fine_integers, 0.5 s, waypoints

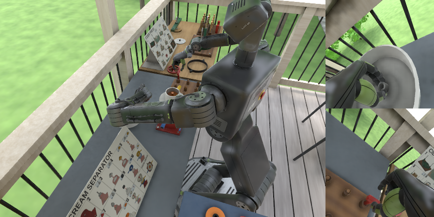R 545 -312 136, -1 1 -100, 91 41 0, 19, tips 15 23 124, 15 71 125, 6 43 74, -10 40 66, -22 39 59. L 524 186 63, 4 4 -100, -74 -68 -5, 15, tips 16 -32 124, 24 -62 125, 7 -61 125, -10 -40 59, -21 -40 53. Base. Camera -175 636 964, 47 -51 -72, -74 -67 -1
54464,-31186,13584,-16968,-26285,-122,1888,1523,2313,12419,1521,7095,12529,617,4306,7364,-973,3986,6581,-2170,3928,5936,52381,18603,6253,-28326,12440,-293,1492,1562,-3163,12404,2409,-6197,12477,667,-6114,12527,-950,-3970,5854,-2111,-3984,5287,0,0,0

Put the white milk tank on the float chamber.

54399,-31150,13647,-16976,-26291,-125,1879,1547,2352,12413,1512,7014,12523,635,4340,7305,-979,4035,6529,-2154,3930,5943,49077,18395,20070,-24224,19431,-530,0,1758,-5627,11398,2196,-5046,12078,556,-4810,11922,-1049,-4139,5680,-2128,-4144,5107,19,2,-4
